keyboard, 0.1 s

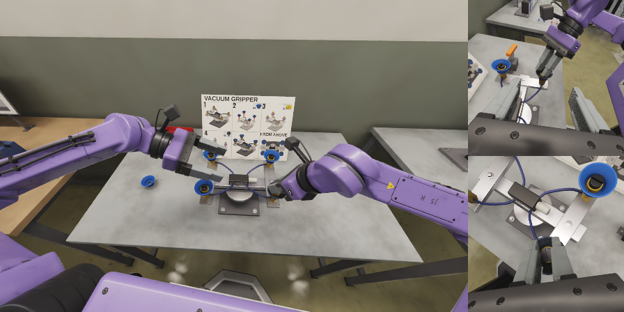R 124 400 244, -33 87 38, 76 1 65, 20. L -36 299 250, 91 40 -5, -6 0 -100, 74. Base. Head 9 48. Camera 600, 0 74 67, 100 0 0

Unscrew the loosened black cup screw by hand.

R> s1 q8 x5
